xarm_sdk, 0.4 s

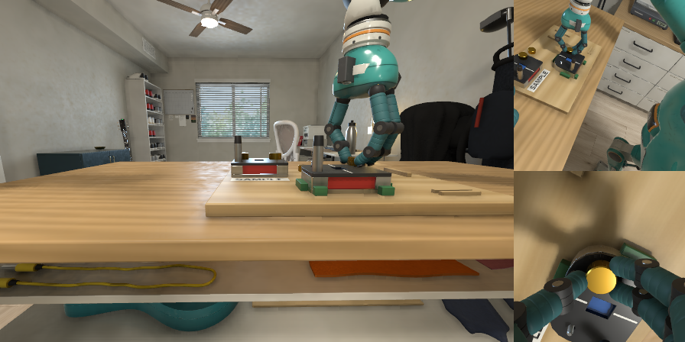R 517 -72 61, 1 0 -100, -75 -66 -1, 16, tips 0 -17 145, 12 16 146, -12 15 146. L 298 268 323, 29 -84 -46, -86 -44 27, 126, tips 0 75 145, 12 -74 147, -12 -74 147. Base. Camera 180 18 88, 97 19 -17, 19 -98 0
right.set_servo_cartesian([516.5, -71.9, 61.5, -179.7, -0.4, -48.9])
right.set_gripper_position(107)
right.move_thumb(0.0, -17.4, 145.1)
right.move_index(11.5, 16.1, 146.2)
right.move_middle(-11.5, 15.0, 146.4)
left.set_servo_cartesian([298.4, 268.2, 322.7, 150.1, -57.7, -36.7])
left.set_gripper_position(850)
left.move_thumb(0.0, 75.1, 145.4)
left.move_index(11.5, -74.1, 146.5)
left.move_middle(-11.5, -74.1, 146.5)
base.move(0.0, 0.0, 0.0)

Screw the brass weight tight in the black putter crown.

right.set_servo_cartesian([517.2, -73.3, 62.0, -179.5, 0.0, -99.7])
right.set_gripper_position(6)
right.move_thumb(0.0, -10.8, 142.6)
right.move_index(11.5, 11.6, 144.8)
right.move_middle(-11.5, 9.8, 144.3)
left.set_servo_cartesian([298.5, 268.1, 322.6, 150.1, -57.6, -36.7])
